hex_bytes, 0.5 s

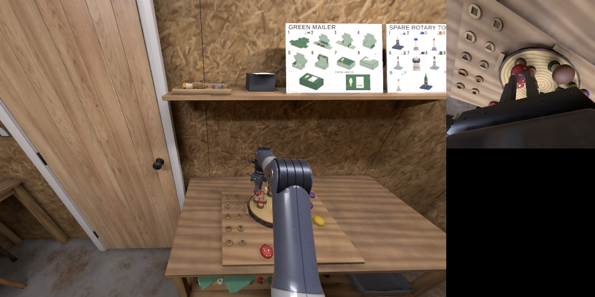R 198 607 620, 0 100 -1, 69 0 72, 20. Base. Camera 760, 0 49 87, 100 0 0

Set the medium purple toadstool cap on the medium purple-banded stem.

7FF8065DC813813800758800800800
